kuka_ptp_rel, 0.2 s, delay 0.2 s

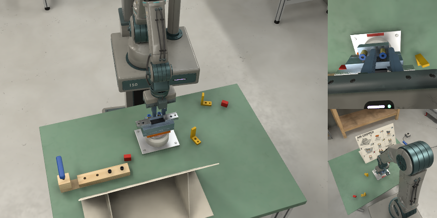R joints 2 14 3 138 -2 29 -5, 388 2 104, 0 0 -100, -12 99 0, 25. Torso joints 505. Base. Camera 1357 -195 1292, -63 14 -76, 19 98 3

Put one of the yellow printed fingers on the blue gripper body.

PTP_REL {A1 -1.60, A2 -3.62, A3 0.50, A4 -0.18, A5 0.33, A6 3.91, A7 3.30}
